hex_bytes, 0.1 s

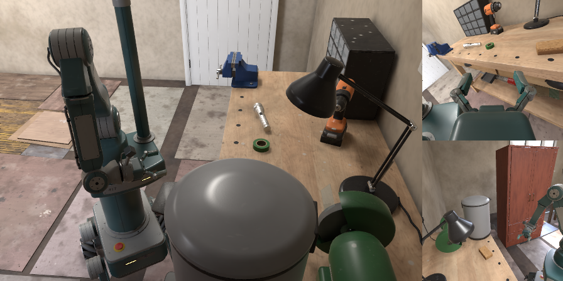R -165 660 787, 90 7 44, 41 24 -88, 70. Base. Camera 1660, -1 60 80, 100 2 0

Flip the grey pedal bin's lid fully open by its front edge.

8018027F28008008000098FD74B800
